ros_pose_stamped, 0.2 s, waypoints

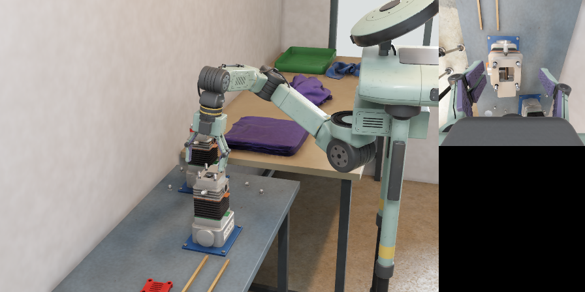R 630 184 276, 13 7 -99, 99 -8 12, 92. Base. Camera 188 1638 992, 24 -88 -40, -97 -25 -3
pose: {position: {x: 0.6297, y: 0.1842, z: 0.2757}, orientation: {x: 0.732, y: 0.678, z: 0.070, w: 0.017}}
gripper: {position: 0.0918}
base: {forward: 0.0000, left: 0.0000, turn_left: 0.000}

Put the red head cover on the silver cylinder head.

pose: {position: {x: 0.6416, y: 0.2219, z: 0.2827}, orientation: {x: 0.723, y: 0.676, z: 0.136, w: 0.031}}
